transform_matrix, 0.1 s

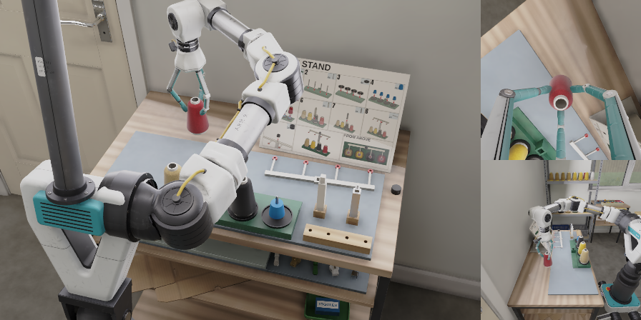R 653 -18 130, 1 0 -100, 43 -90 0, 43, tips 0 -28 199, 23 14 199, -26 15 199. Base. Camera -555 -523 1103, 70 22 -68, 26 -96 -4
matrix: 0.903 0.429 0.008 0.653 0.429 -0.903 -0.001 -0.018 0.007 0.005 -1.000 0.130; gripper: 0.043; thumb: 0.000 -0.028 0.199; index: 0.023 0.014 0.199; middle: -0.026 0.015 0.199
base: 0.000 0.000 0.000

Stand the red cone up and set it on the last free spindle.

matrix: 0.903 0.429 0.003 0.608 0.429 -0.903 -0.001 -0.066 0.002 0.002 -1.000 0.155; gripper: 0.028; thumb: 0.000 -0.018 0.196; index: 0.010 0.006 0.195; middle: -0.012 0.007 0.195
